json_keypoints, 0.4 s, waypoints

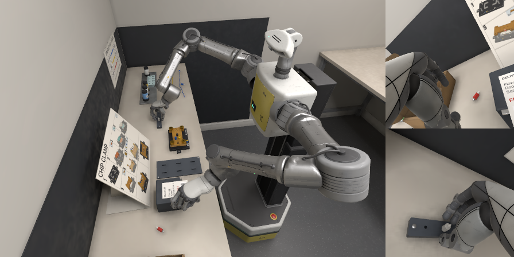R 656 -251 30, 0 0 -100, 89 -45 0, 26, tips 15 29 134, 26 72 135, 7 72 136, -11 44 71. L 565 419 143, 32 11 -94, -89 -32 -34, 34, tips 14 -16 125, 16 -86 127, 7 -47 80, -11 -43 71. Base. Camera 571 818 891, -9 -73 -67, -99 14 -2
{"right": {"points": [656.1, -250.8, 150.2, 635.3, -240.2, 30.2, 676.7, -261.2, 30.2], "thumb": [15.1, 29.4, 134.3], "index": [25.9, 71.8, 135.3], "middle": [6.8, 72.3, 135.6], "ring": [-10.8, 43.5, 71.2]}, "left": {"points": [527.1, 405.5, 255.9, 541.0, 410.4, 133.8, 588.8, 427.8, 151.9], "thumb": [13.7, -16.2, 125.4], "index": [16.1, -85.6, 126.5], "middle": [6.6, -47.2, 80.0], "ring": [-10.6, -43.2, 70.8]}, "base": [0.0, 0.0, 0.000]}

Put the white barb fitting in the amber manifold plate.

{"right": {"points": [656.0, -250.8, 150.4, 642.4, -243.7, 30.5, 669.6, -257.5, 30.4], "thumb": [16.7, 37.5, 134.3], "index": [26.0, 63.4, 135.4], "middle": [6.8, 62.1, 135.7], "ring": [-10.8, 43.3, 70.8]}, "left": {"points": [527.2, 405.3, 256.0, 541.0, 410.2, 133.8, 588.9, 427.6, 151.9], "thumb": [13.4, -15.5, 125.5], "index": [16.3, -85.3, 126.0], "middle": [6.6, -47.2, 80.1], "ring": [-10.6, -43.2, 70.4]}}
